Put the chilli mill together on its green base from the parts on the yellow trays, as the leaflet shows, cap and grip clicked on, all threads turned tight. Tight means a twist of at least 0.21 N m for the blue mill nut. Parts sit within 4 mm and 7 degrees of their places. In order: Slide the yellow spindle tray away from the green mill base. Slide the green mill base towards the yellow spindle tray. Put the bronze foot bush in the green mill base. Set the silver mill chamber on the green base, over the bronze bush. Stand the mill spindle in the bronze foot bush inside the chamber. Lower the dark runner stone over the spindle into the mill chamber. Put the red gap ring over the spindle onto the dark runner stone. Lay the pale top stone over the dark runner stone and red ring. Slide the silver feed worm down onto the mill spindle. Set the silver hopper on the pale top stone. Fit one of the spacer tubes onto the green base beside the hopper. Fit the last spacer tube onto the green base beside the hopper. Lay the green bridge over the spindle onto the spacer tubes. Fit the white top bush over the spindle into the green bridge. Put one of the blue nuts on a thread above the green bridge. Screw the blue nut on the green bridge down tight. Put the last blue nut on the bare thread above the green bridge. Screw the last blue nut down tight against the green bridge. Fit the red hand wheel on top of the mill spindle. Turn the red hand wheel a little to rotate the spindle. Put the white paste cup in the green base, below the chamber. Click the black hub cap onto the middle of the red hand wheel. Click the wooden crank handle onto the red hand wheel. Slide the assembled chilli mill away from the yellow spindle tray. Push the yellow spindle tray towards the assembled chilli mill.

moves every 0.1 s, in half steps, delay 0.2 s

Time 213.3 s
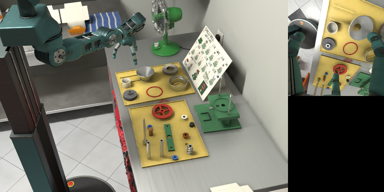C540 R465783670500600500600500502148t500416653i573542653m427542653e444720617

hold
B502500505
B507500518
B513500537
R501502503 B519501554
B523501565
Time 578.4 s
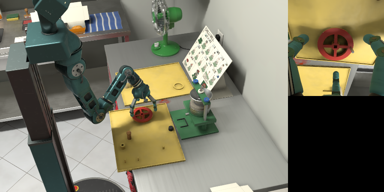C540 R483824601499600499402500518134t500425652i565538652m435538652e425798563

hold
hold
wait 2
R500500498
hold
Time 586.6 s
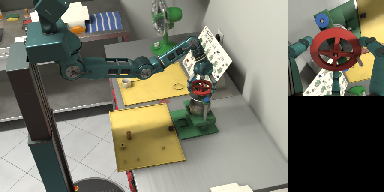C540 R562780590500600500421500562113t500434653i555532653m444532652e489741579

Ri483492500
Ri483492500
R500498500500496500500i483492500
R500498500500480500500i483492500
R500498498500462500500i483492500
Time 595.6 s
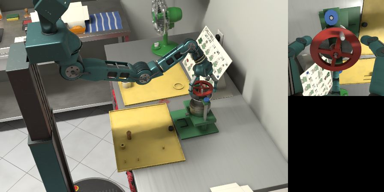C540 R562780590500600500407500537117t500432653i558534652m443533652e488746577

Rt500503500i499500500
Ri495497501m507496501
Rt500507501i489494501m513492501
R500500500500496500500t500511501i483490501m518489501
R500500500500476500500m517490500
R500502498500454500500
R500502498500442500500
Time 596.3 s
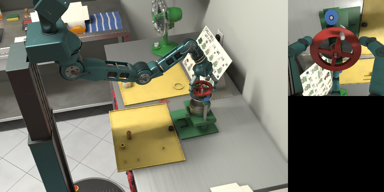C540 R562780590500600500406500535113t500434653i556532653m445532653e487747576

R500500498500442500500
R500500498500462500500
hold
R502502500500506500500
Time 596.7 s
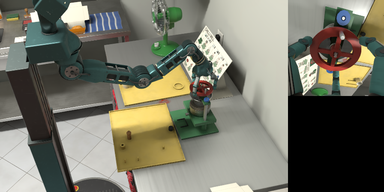C540 R562780590500600499400500497113t500434653i556532653m445532653e487751573

R502500500500516500500
R500500500500520500500
R500500500500518500500t500508500i488493500m512493500
R500500500500512500500t500503500i496498500m504498500
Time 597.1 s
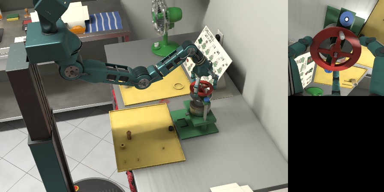C540 R562780590500600499400500501113t500434653i556532653m445532653e487750573

Rt500499500i501500500m499500500
Rt500499500i501501500
R500500500t500498500i501501500m499501500
Rt500498500i502501500m498501500
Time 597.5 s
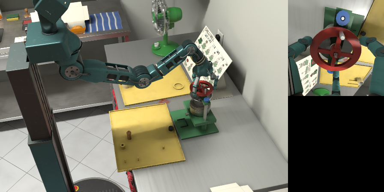C540 R562780590500600499400500508118t500431653i558533653m443533652e487750574

Rt500495500i505503500m494503500
Rt500494500i506503500m493504500
Rt500496500m495503500
hold
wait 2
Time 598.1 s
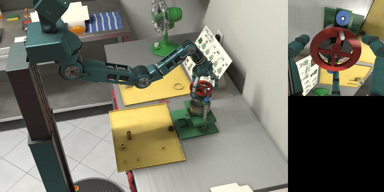C540 R562780590500600499400500508131t500426653i564537653m436537653e487750574

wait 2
E509500
E533500
E566500
E598500
E617500
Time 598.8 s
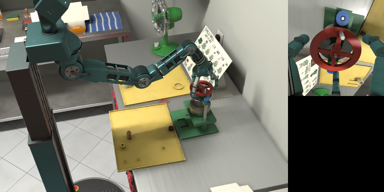C540 R562780590500600499400500508131t500426653i564537653m436537653e487750574

E617500
E597500
E562500
hold
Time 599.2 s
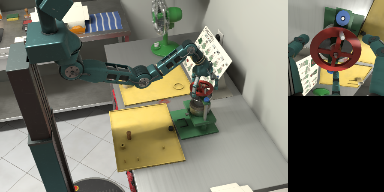C540 R562780590500600499400500508131t500426653i564537653m436537653e487750574

hold
hold
hold
hold
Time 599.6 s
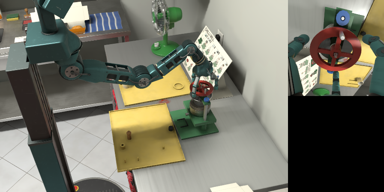C540 R562780590500600499400500508131t500426653i564537653m436537653e487750574

hold
R500476500
R497450503t500505500i498499500m502499500
R491428518503498500500t500510500i493496500m507496500
R479430539t500513500i490494500m510494500
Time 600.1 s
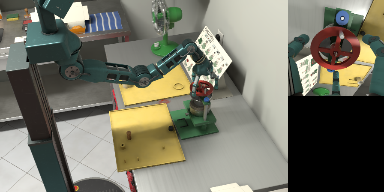C540 R562776590500600500400500508130t500427653i563537653m437537653e488748574

R467464566504494498500i490494500m510494500
R456506586507492498500t500505500i490494500m510494500
R446534592507490498500t500503500i490494500m510494500
R444538591507490498500t500504500i490494500m510494500
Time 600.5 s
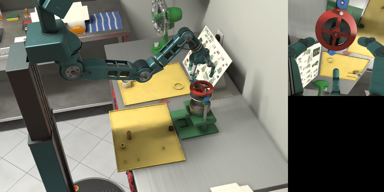C540 R556768602501600503400501504104t500439653i552530653m448530652e486747580

R441540586507490498500t500507500i490495500m510495500
R438540583510490498500t500508500i496498500m504497500
R435540581510492498500t500509500i496498500m504498500
R430540580508492496500t500504500
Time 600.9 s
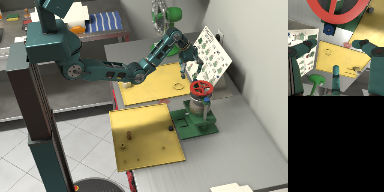C540 R544776621503600508400503497083t500446653i541524653m459524652e477756588

R427540577507490498500i494496499m506496499
R427542575507490498500t500502500i499500500m501500500
R425542570507490498500t500503500i498499500m502499500
R420542567508490496500t500508499i494496499m506496499
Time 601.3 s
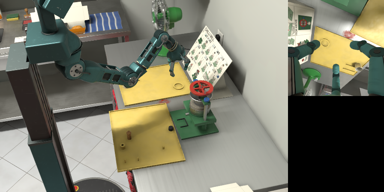C540 R529784637505599514401506491074t500451653i537522652m463522652e466765593

R417540564510490498500t500501500i501500500m499501500
R414540562508490499500t500501500i503502500
R414542559507490498500
R412542555508490496500
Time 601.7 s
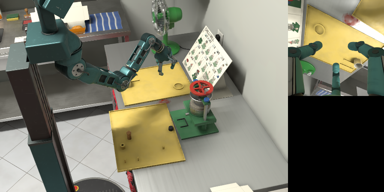C540 R512793651505598520402508485070t500455652i537521652m463521652e454774596

R410542551510490498500
R408542547510490498500
R405542544508490496500
R403544540507490498500
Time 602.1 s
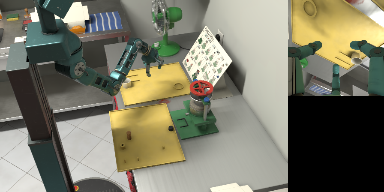C540 R494801662506596526403512478073t500455652i539523652m461522652e442781595

R401542536508490499500
R402544532510490498500
R402544526508488496500
R407542523508490496500
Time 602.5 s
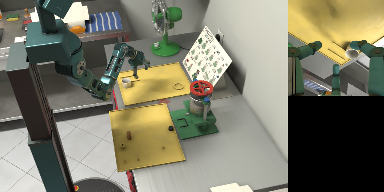C540 R473810670506595532405516473073t500455652i539523652m461522652e430787591

R429540515507492498500
R455536508
R480524502
hold
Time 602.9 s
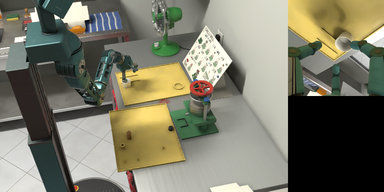C540 R458819673506593536407519468073t500455652i539523652m461522652e422791586

hold
hold
hold
hold
R500514500
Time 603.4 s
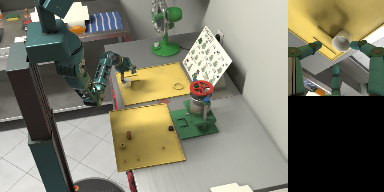C540 R458820673506593536407519468073t500455652i539523652m461522652e422791586

R498528499
R497536497500498500500
R498534499
R500532500
